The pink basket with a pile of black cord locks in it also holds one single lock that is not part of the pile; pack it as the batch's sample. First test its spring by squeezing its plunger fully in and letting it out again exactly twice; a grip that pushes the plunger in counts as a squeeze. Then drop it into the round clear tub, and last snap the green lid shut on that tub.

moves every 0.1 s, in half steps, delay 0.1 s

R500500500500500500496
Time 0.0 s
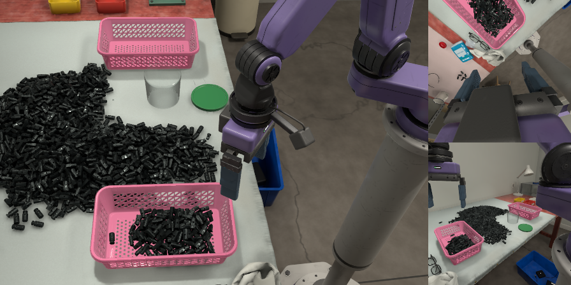C548 R517656372502600494549504587094e558557407

R489506499496498508500
R475514500490494520488
R458522499485490530500
R445526499482488540492
R439530499481488544500
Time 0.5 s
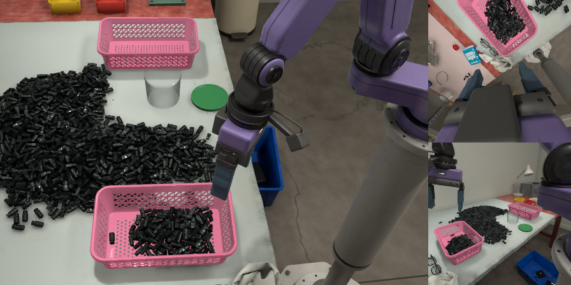C548 R510660372485598485541520589074e558558409

R435532501485486545488
R429536502490482541500
R422544501496480537489
R418554506505480528500
R421560509516480516489
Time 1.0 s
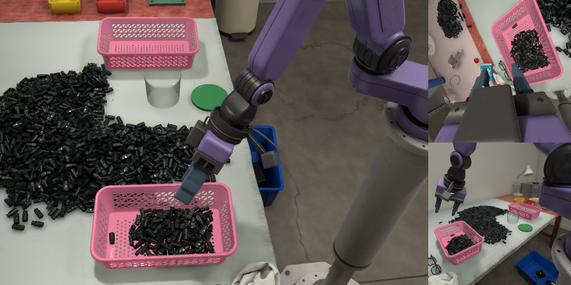C548 R488673372453583472512538592051e542566404

R434556509520484504500
R451544506517488494500
R463536504515490489500
R465536508515492489493
R461540509516492486500
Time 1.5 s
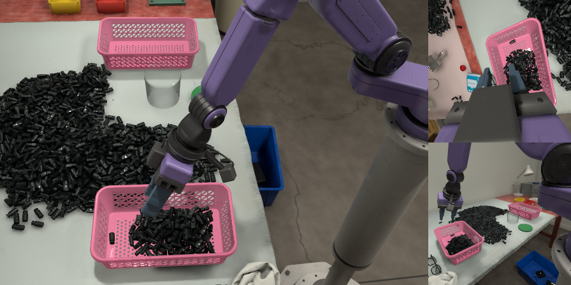C548 R475685374459589479502524597033e531575401

R460544507518488479500e471564508
R462548506519486475500
R460552507520486470500
R458552508520488466500
R465544508517488469500
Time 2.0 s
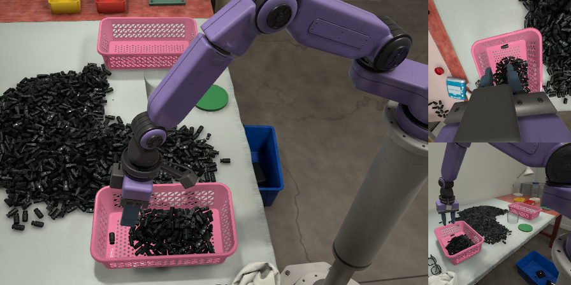C548 R463700377486599494493505600033e517598399

R473536507513490475500
R482522504507494483500
hold
R498500501
hold
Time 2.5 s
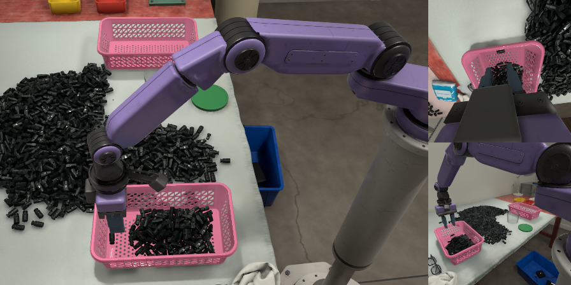C548 R459705378500600500488500599033e511609397

hold
R494524502
R489548506
R488562508
R490564508
R493560504
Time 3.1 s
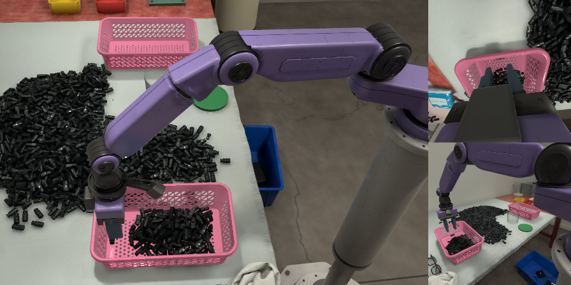C548 R457716379500600500488500599033e508620397

R496548501
R499530503500500500500
R500512500
R500502500
hold
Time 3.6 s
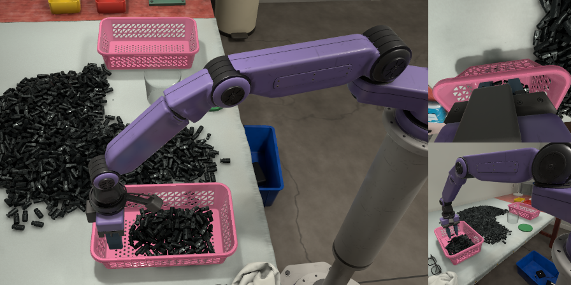C548 R457725379500600500488500599033e508627396

R500500500500500500480
hold
hold
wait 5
R500500500500500500510
R500500500500500500508
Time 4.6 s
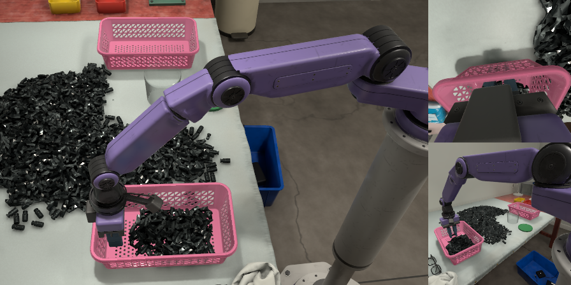C548 R457725379500600500488500599020e508627396

hold
hold
hold
hold
hold
hold
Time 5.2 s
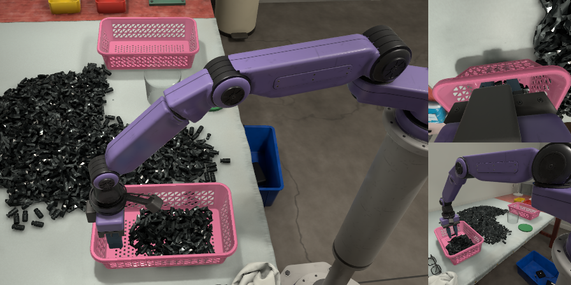C548 R457725379500600500488500599028e508627396

R500500500500500500485
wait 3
R500500500500500500491
hold
hold
R502476499500500500509
R504450501
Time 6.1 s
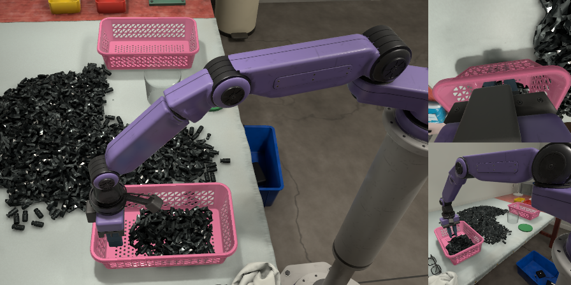C548 R457723379500600500488500599020e508625396

R506424500499504503500
R509408501497510505500
R509402508496514508509e528410520
R509406516496516512500e535412529
R510424543492518520509
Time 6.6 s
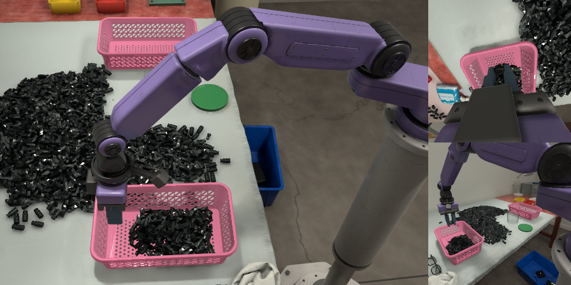C548 R459698381492600498498502600022e514601401

R511448570489518529500
R513470589489518535509
R514486592489516535500
R510494587492514532509
R507494580495512529500
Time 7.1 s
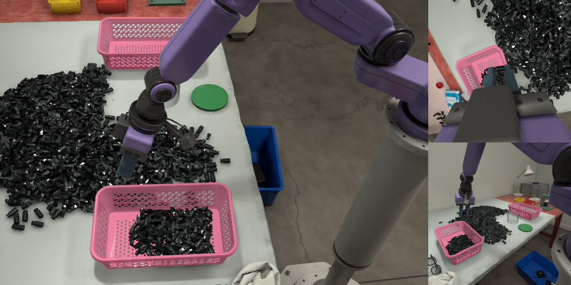C548 R462690402464593491511513599024e523586415

R509494577495512529509
R511494589496514531500
R512492599499516530509e499492549
R515496602502516525500
R517500602504516518509
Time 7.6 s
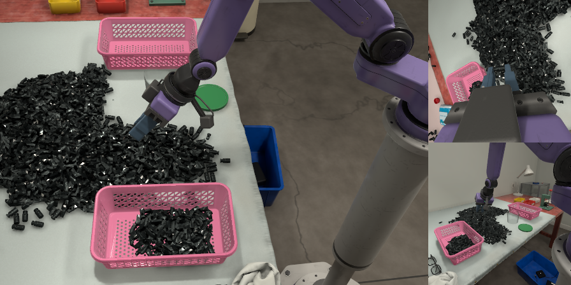C548 R466688429437578496520520596024e525581432

R518504604505518509500
R519508603505518503509
R521508602504518501500
R521510602504518499509
R521512602504518499500
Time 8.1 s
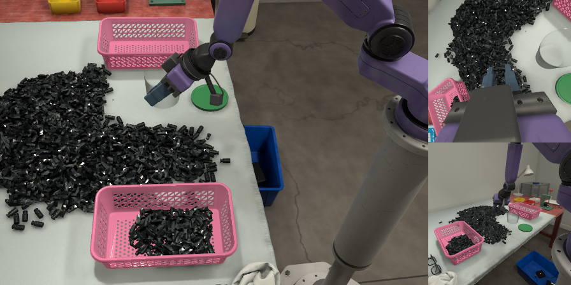C548 R471690458435575510535518592025e528583448

R521516602504518499509
R521522601506518498500
R520526592506516498500
R518526578504514499500
R513522559502512499500
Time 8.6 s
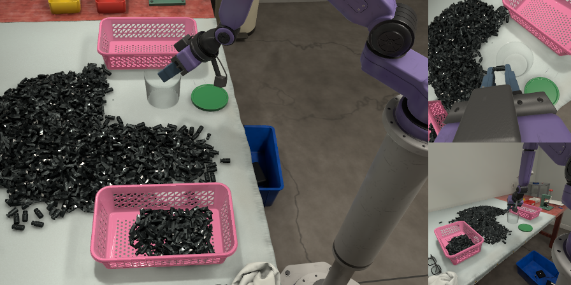C548 R477697484439575523549514586025e530589463

R506512530502506499509
R501504510
hold
hold
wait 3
R499500498
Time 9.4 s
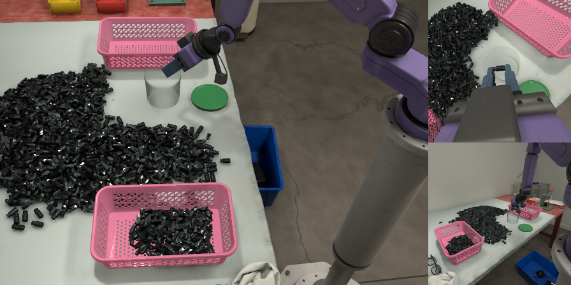C548 R478698488439575525551513585025e530591465

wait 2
R491514503
R481526506502502499500
R479530507
R482528508502500499511
R489516506502500499500
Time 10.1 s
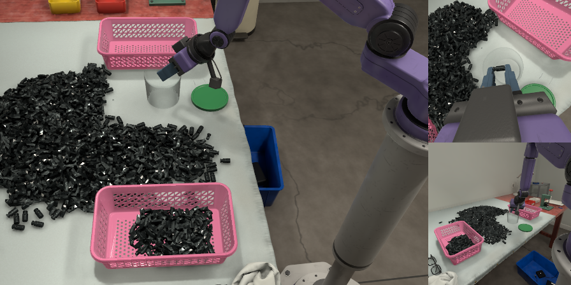C548 R475703489440575526552512585025e527595465

R496504501
hold
R500500500
hold
hold
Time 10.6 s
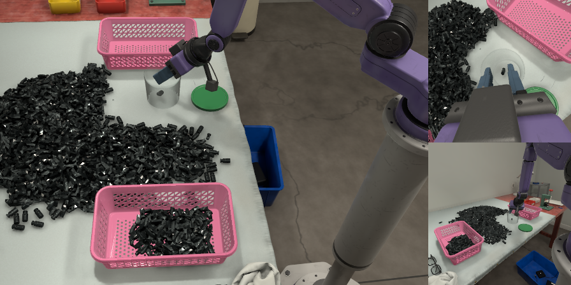C548 R473705490440575527552511585036e526598466

hold
hold
hold
R512484492
R528468484501498497508
